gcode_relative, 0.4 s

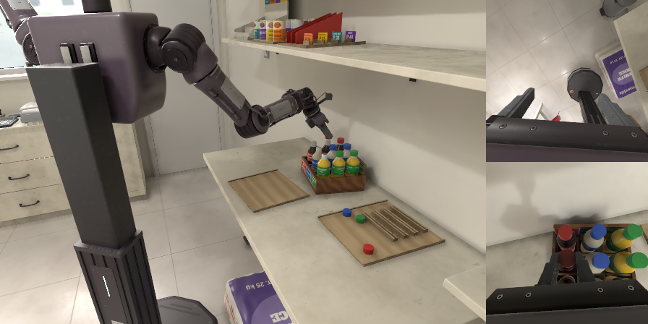R 585 -612 188, 25 -52 -82, -90 -43 0, 29. L 434 298 506, 0 0 -100, 0 -100 0, 110. Base. Camera -700 -607 647, 87 26 -42, 27 -96 -4

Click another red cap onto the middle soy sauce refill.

T1 G91 G1 X4.5 Y1.3 Z0.5 A0.0 B0.0 C0.0 S0.0
T2 G91 G1 X-0.4 Y0.2 Z0.1
